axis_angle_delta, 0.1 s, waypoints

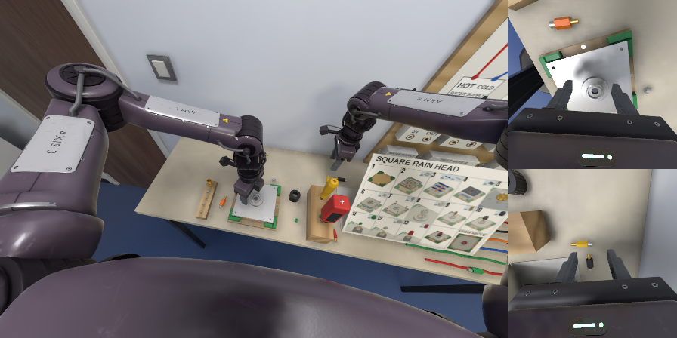R 593 -239 99, 0 0 -100, 100 -5 0, 50. L 411 69 79, 0 0 -100, 93 -38 0, 66. Base. Camera 129 9 634, 58 10 -81, 16 -99 0

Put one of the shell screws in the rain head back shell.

right position: 0.1 0.1 0.0; rotation: -0.97 0.22 0.14 0.1
left position: 0.1 5.0 0.5; rotation: 0.00 0.00 -1.00 8.6
base: 0.0 0.1 0.0
